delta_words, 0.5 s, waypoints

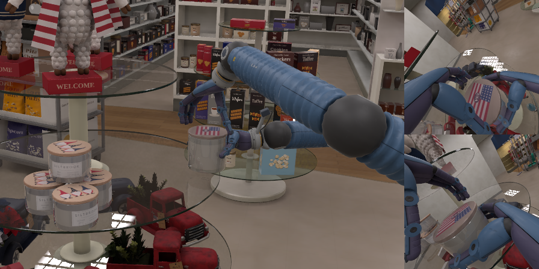R 34 514 1472, -65 17 -74, -75 0 66, 105, tips 14 -18 141, 22 102 142, 5 102 142, -11 104 138. L 37 447 1476, 0 100 -1, 75 -1 -66, 116, tips 15 36 134, 23 -120 137, 6 -119 137, -10 -120 132. Camera 588, 1 30 95, 100 -4 0

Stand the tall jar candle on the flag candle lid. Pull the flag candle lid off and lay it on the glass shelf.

R right 1 up 2 tipaway 0 close 15t505539505i499466498m501478498r501492500 L right 1 down 11 near 1 tipaway 1 close 6t500488506i500522505m500522505r500521505
